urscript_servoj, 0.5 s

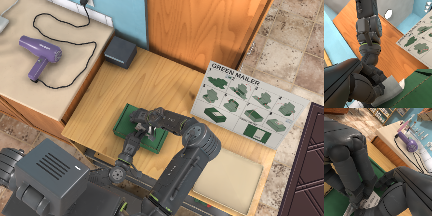R joints 94 15 -142 89 -9 11 91, 457 -5 865, 0 1 -100, 3 100 1, 55, tips 27 2 103, 18 69 105, 3 70 105, -10 69 102, -23 71 92. L joints -8 4 -52 92 78 53 -80, 417 -35 881, 83 -1 -56, -56 1 -83, 0, tips 11 -38 103, 19 -43 104, 6 -45 105, -8 -36 47, -18 -35 43. Torso joints 805. Base. Camera 86 -252 2230, 33 13 -94, 41 -91 2
servoj([1.6383, 0.2591, -2.4709, 1.5595, -0.1637, 0.1997, 1.5956]) # right
rq_move(80) # right
set_thumb([0.027, 0.002, 0.103]) # right
set_index([0.018, 0.069, 0.105]) # right
set_middle([0.003, 0.070, 0.105]) # right
set_ring([-0.010, 0.069, 0.102]) # right
set_little([-0.023, 0.071, 0.092]) # right
servoj([-0.1400, 0.0685, -0.9129, 1.6094, 1.3563, 0.9240, -1.4038]) # left
rq_move(255) # left
set_thumb([0.011, -0.038, 0.103]) # left
set_index([0.019, -0.043, 0.104]) # left
set_middle([0.006, -0.045, 0.105]) # left
set_ring([-0.008, -0.036, 0.047]) # left
set_little([-0.018, -0.035, 0.043]) # left
set_torso([0.805])
set_base([0.000, 0.000, 0.0000])

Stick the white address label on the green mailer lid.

servoj([1.6090, 0.2645, -2.4620, 1.5409, -0.1687, 0.2018, 1.5834]) # right
rq_move(139) # right
set_thumb([0.016, 0.016, 0.104]) # right
set_index([0.018, 0.068, 0.106]) # right
set_middle([0.004, 0.066, 0.106]) # right
set_ring([-0.010, 0.070, 0.102]) # right
servoj([-0.1370, 0.0659, -0.9098, 1.6061, 1.3594, 0.9206, -1.4054]) # left
set_thumb([0.018, -0.066, 0.087]) # left
set_index([0.015, -0.025, 0.094]) # left
set_middle([0.003, -0.023, 0.089]) # left
set_little([-0.017, -0.034, 0.043]) # left
set_base([0.000, 0.000, 0.0002])
